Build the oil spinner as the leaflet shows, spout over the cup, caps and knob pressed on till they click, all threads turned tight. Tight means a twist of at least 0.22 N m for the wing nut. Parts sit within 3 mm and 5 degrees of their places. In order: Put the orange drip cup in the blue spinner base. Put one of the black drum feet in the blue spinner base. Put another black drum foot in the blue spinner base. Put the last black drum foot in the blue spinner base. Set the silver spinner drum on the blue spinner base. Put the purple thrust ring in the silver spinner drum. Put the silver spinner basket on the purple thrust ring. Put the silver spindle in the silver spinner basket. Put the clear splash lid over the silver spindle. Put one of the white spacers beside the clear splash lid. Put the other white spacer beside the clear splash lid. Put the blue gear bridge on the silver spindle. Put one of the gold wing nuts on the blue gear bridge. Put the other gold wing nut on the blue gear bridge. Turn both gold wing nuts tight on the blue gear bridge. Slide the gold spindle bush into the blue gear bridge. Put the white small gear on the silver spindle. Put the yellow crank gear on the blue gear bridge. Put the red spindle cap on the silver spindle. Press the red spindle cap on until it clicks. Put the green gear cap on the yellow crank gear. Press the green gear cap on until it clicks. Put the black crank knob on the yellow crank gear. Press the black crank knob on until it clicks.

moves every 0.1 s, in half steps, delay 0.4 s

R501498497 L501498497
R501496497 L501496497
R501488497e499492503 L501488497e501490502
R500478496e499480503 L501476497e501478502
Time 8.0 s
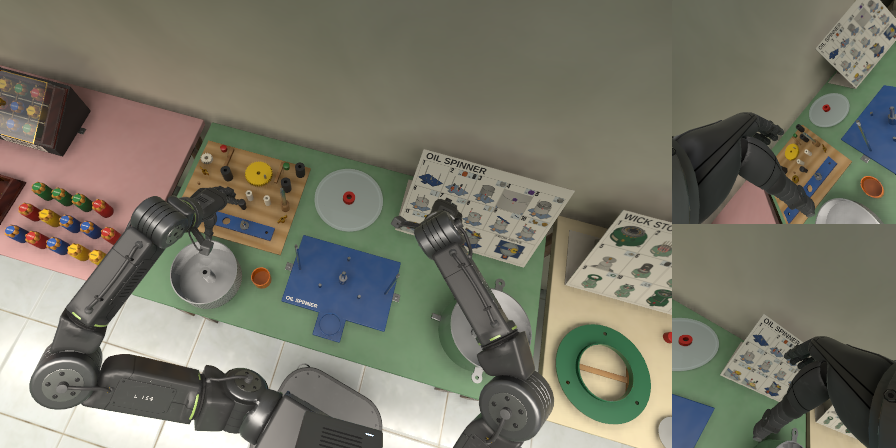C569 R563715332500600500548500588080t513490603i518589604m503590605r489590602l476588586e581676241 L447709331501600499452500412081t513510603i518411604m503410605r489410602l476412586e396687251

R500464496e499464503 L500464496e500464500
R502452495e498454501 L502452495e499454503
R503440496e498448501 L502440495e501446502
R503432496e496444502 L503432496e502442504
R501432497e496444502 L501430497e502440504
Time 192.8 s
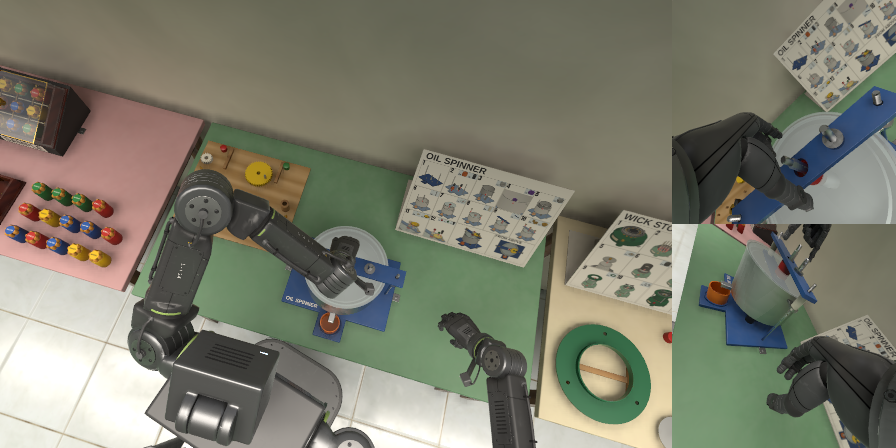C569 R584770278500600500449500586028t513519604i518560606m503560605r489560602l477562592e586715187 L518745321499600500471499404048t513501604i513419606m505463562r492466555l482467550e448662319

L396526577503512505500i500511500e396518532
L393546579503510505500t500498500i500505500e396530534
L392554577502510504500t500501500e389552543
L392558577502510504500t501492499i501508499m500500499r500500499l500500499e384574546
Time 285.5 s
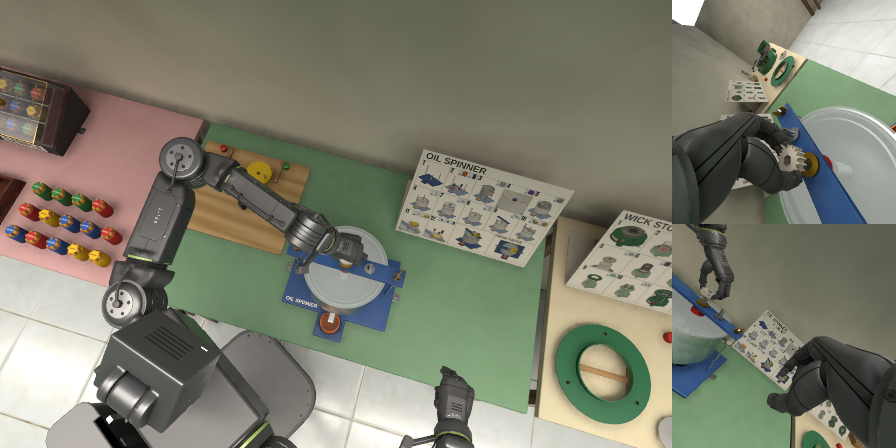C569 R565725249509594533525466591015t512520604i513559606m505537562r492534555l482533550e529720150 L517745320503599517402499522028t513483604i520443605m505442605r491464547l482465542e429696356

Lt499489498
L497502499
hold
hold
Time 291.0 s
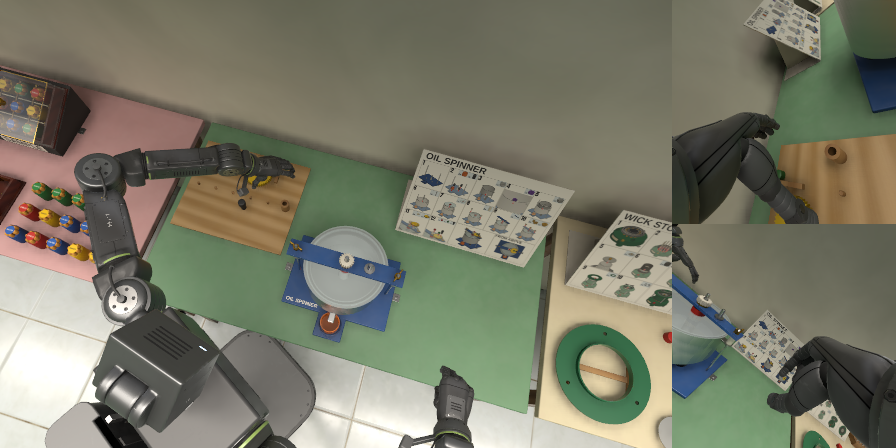C569 R564725249509594533525466591015t512520604i513559606m505537562r492534555l482533550e529720150 L461781392500600503408501461081t513520598i517401598m503401599r490400596l477403579e374715354

L474552528
L490544510500492500500
L496528502
hold
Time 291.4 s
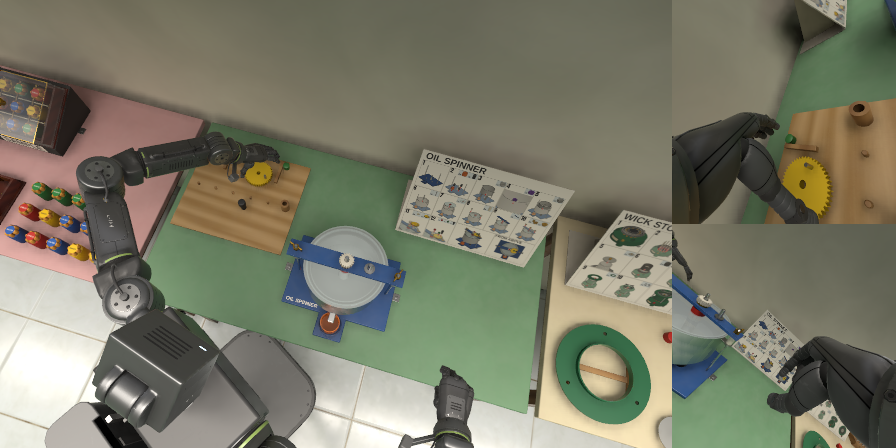C569 R564725250509594533525466591015t512520604i513559606m505537562r492534555l482533550e529720150 L449790407500600501413500450081t513520598i517401598m503401599r490400596l477403579e374718354

hold
hold
hold
hold
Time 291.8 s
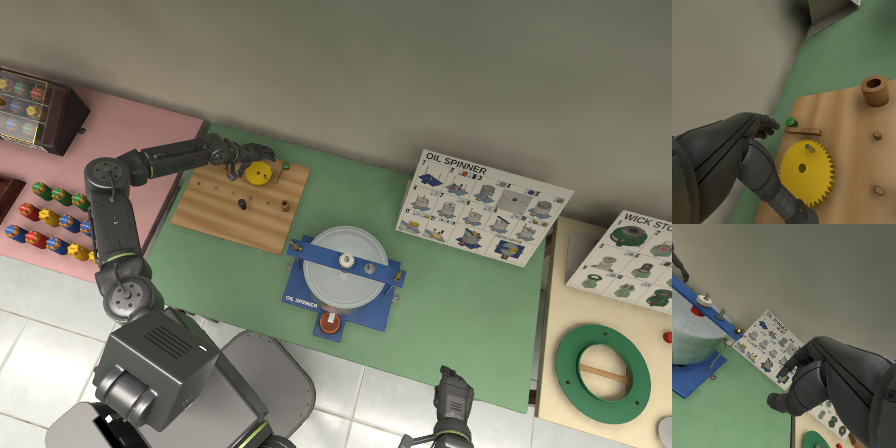C569 R564725250509594533525466591015t512520604i513559606m505537562r492534555l482533550e529720150 L447796409500600500416500446081t513520598i517401598m503401599r490400596l477403579e376720355

hold
L503498496e507496505
Le506492503
hold
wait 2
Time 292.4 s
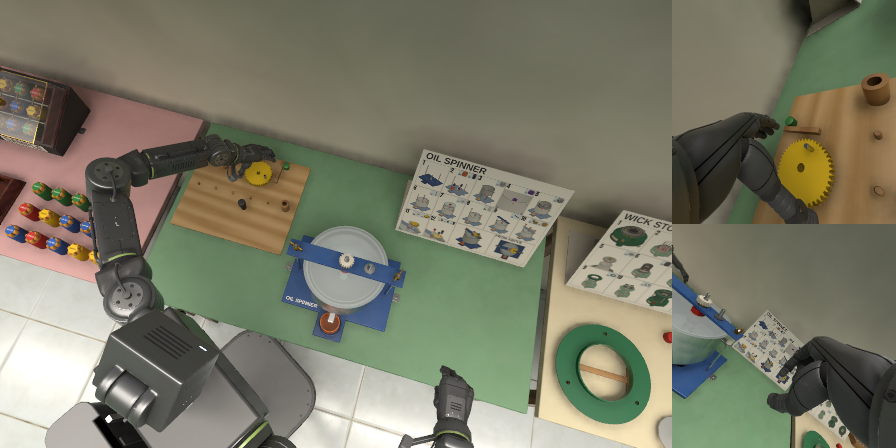C569 R564725250509594533525466591015t512520604i513559606m505537562r492534555l482533550e529720150 L447797409500600500416500446081t513520598i517401598m503401599r490400596l477403579e376720355

hold
L497518499t500496503i500507504m500504503r500505503l500505504
L496538500
L495550498t500496502i500507504m500504503r500505503
L497550499i500506503m500505503r500505503l500505503
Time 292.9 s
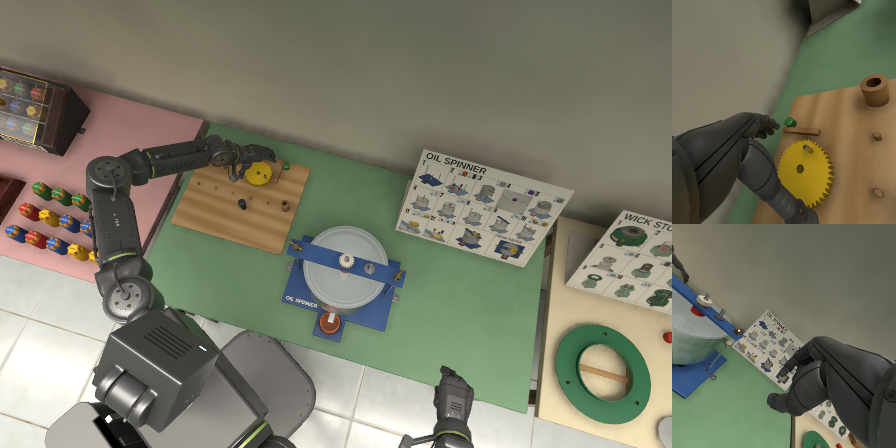C569 R564725249509594533525466591015t512520604i513559606m505537562r492534555l482533550e529720150 L448797409500600500416500446081t513520598i517401598m503401599r490400596l477403579e377719355

L499538498i500506503m500505503r500505503l500506504
L499526498t500498501m500505503r500505503
Lt500497502i500504502m500505502r500505501
L499506498t500496503i500504501m500505501r500506501l500502501
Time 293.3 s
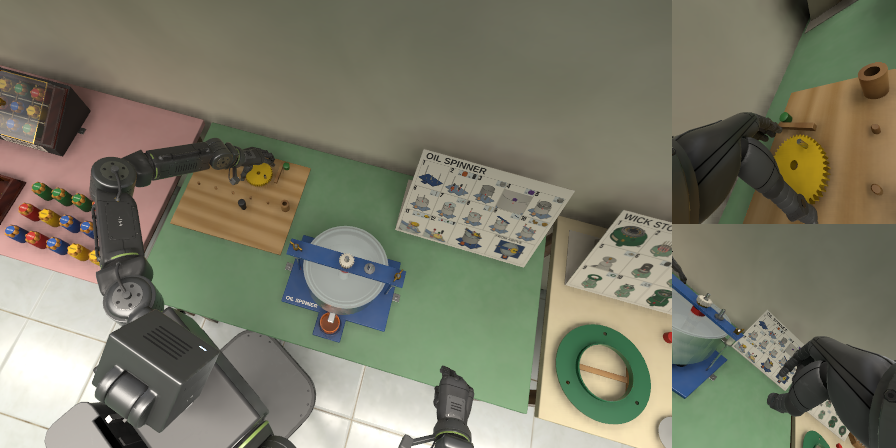C569 R564725250509594533525466591015t512520604i513559606m505537562r492534555l482533550e529720150 L447803409500600500416500446081t513516600i517408603m503405603r490405600l477409584e379721356

Lt500495502i501500500m500505500l500503502
Lt500494502i500499500m500504500r500505500
Lt500494502m500504500r500504500l500499500
Lt500497501i500501500m500499500r500505500l500502501
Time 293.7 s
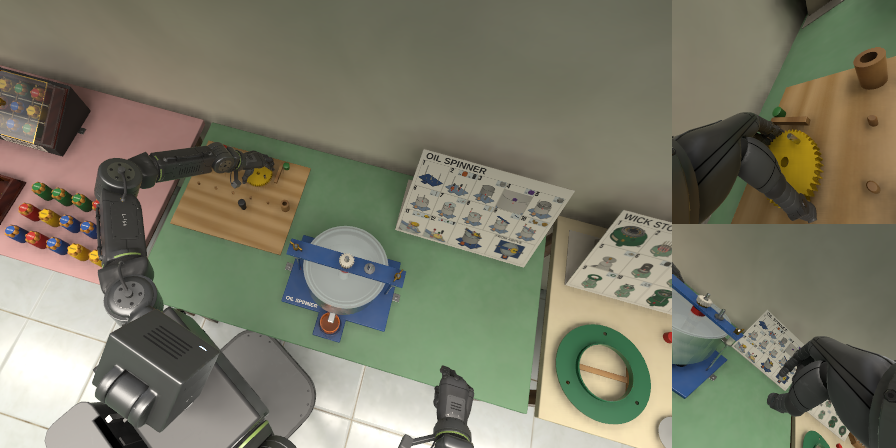C569 R564725249509594533525466591015t512520604i513559606m505537562r492534555l482533550e529720150 L447807409500600500416500446081t513514602i517414605m503412606r490412602l477414587e380723356

Lt500489503i500506502m500503500r500501500l500503501
Lt500479504i500511503m500506501r500502500
L499488498t500472503i499513502m500507500r500503500
L497468499t500473503r500504501
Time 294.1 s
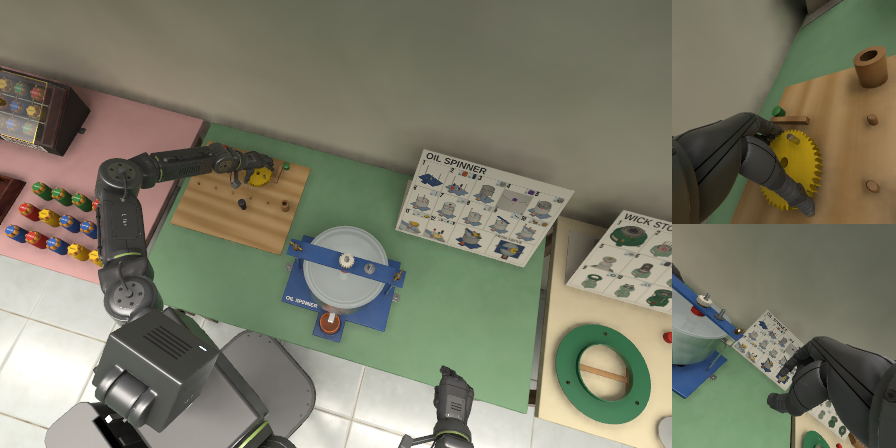C569 R564725249509594533525466591015t512520604i513559606m505537562r492534555l482533550e529720150 L447807409500600500416500446081t513510603i518413605m503414605r490417602l476415588e380723356

L499436498500498500500m500507500r500505501
L501402497500496500500m500509501
L510384485500492500500t499476503
L529384466500492500500
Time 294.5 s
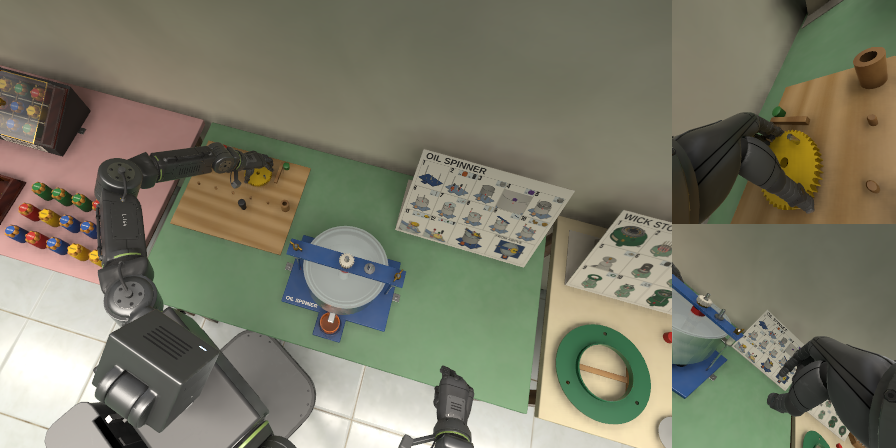C569 R564725250509594533525466591015t512520604i513559606m505537562r492534555l482533550e529720150 L447806409500600500416500446079t513507604i518415606m503414605r489417602l477421590e380722356

L547394445500490500500
L565404428502490499500
L576412417502490499500t498475502m501508500r501504500e506476506
L582416412502490499500e518478508
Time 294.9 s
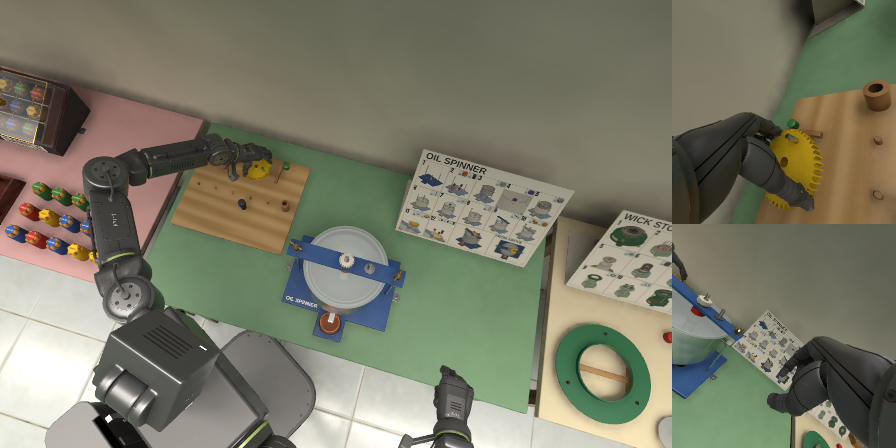C569 R564725249509594533525466591015t512520604i513559606m505537562r492534555l482533550e529720150 L449790407500600500418500443079t513507604i517416605m503415606r489417602l477421590e374717354

L583418409499490498500e530476513
L583418409499490498500e539478517
L583418409499490498500e554472520
L584420408500490500500t498476503r501506501
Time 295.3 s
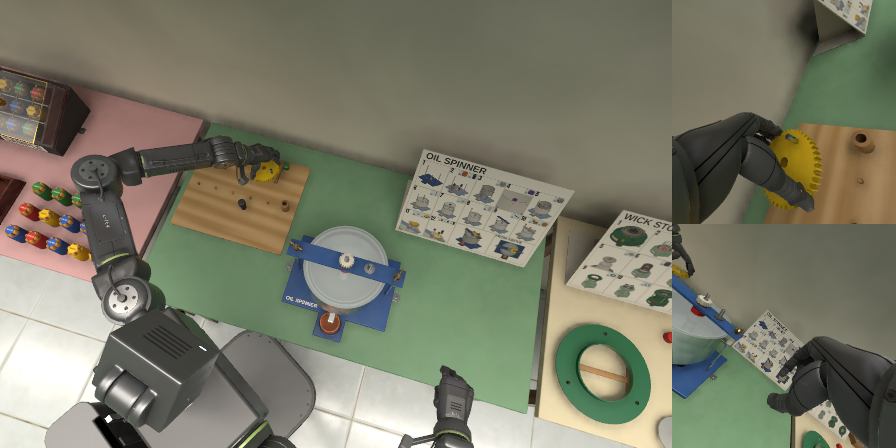C569 R564725250509594533525466591015t512520604i513559606m505537562r492534555l482533550e529720150 L460776395500600501421500439079t513507604i517416605m503415605r489417602l477421590e374714354

L583424406500490500500
L585426406500490500500
L586432403499490498500
L588436402499490498500e602458515
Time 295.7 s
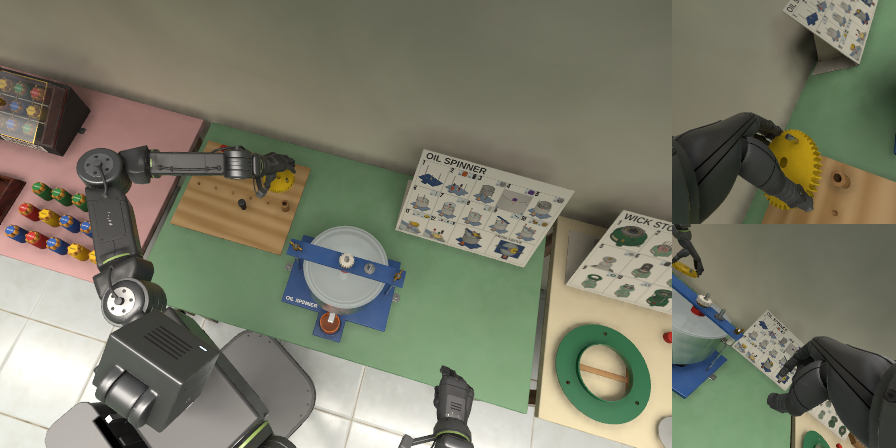C569 R564725249509594533525466591015t512520604i513559606m505537562r492534555l482533550e530720150 L472765383500600500424500435079t513507604i517416605m503415605r489417602l477421590e378711356

L590442398499490498500e611444507
L592446397500490500500e622422494
L593452394500490500500t500476503r501505501e627402478
L593458394500490500500e633390459
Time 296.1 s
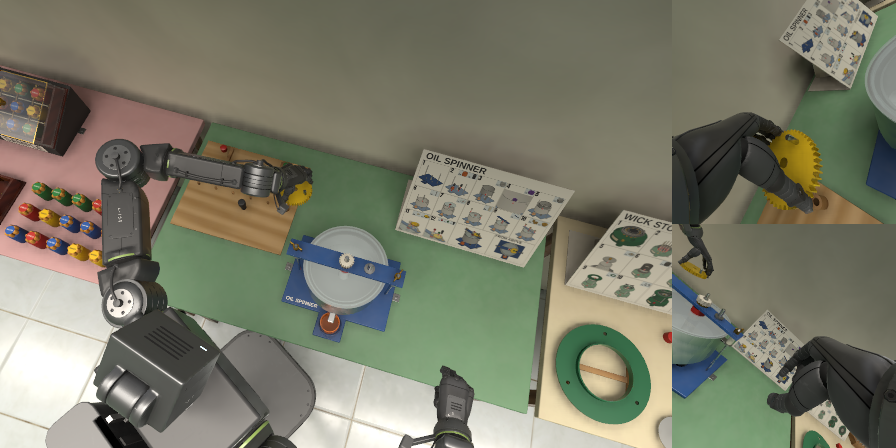C569 R564725249509594533525466591015t512520604i513559606m505537562r492534555l482533550e530720150 L487752366500600500428500430080t512507604i517416606m503415605r490417602l477420590e395704360

L593462394500490500500e632386441
L594466396500490500500e632388421
L594470396499490498500e627406412
L593472394499490498500e623424403
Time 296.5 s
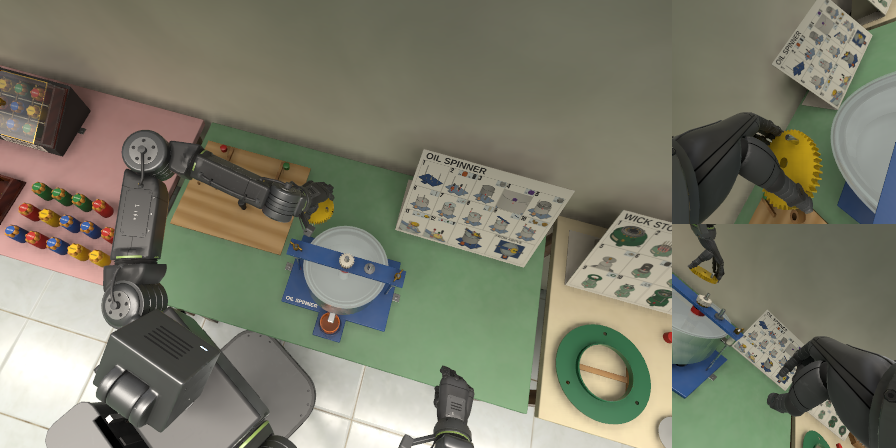C569 R565725249509594533525466591015t512520604i513559606m505537562r492534555l482533550e529720150 L502744349500600500432500427080t512507604i518416606m503415605r490417603l477420590e415690358

L592472397501490497500e614444401
L589474401502492499500e608466406
L575482413502492499500e591486420
L557498433499494498500e571502443
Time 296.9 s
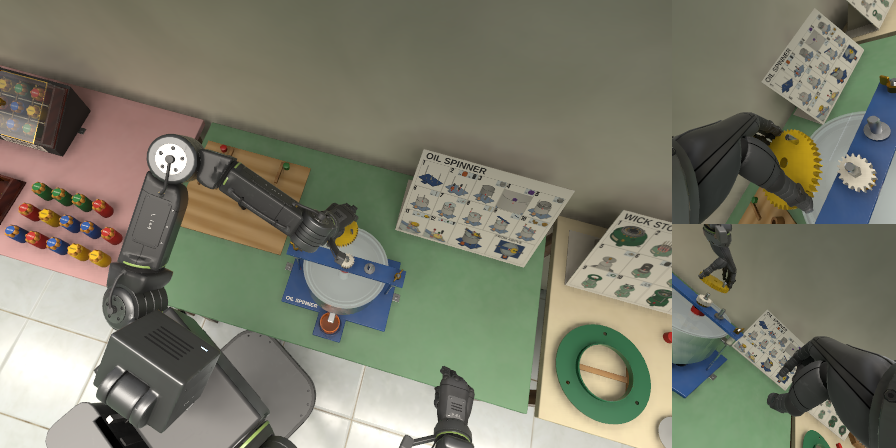C569 R565725249509594533526466591015t512520604i513559606m505537562r492534555l482533550e529720150 L518740333500600500437500423079t512507604i518416606m503415605r490417603l477420590e435674344

L535516456499494498500t500477503r501504500
L515534478
L505536493
L499526498
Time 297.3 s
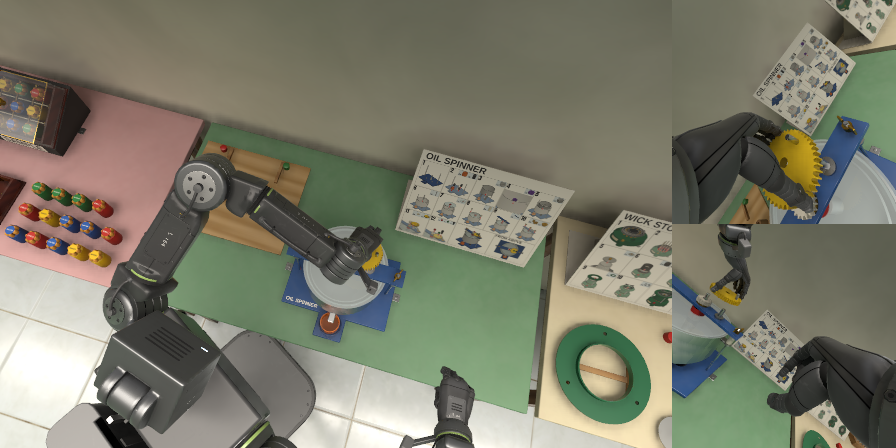C569 R565725249509594533526466591015t512520604i513559606m505537562r492534555l482533550e529720150 L531737318499600501440500420079t512507604i518416606m503415605r490417603l477420590e450670331

Lt500477503r501505501
hold
hold
hold
